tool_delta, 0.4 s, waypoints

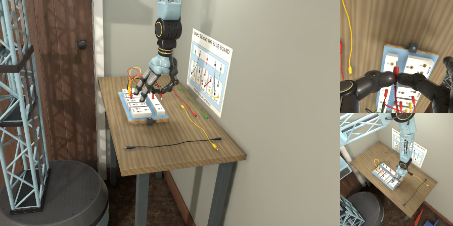R -2 475 1154, -4 99 10, -90 0 -44, 3, tips 0 -15 159, 30 95 176, 0 11 161, -30 99 175. Camera 616, 4 44 90, 100 -8 0

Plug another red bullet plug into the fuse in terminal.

R391526514510429516497t500516490i500500500m500476484r500500500
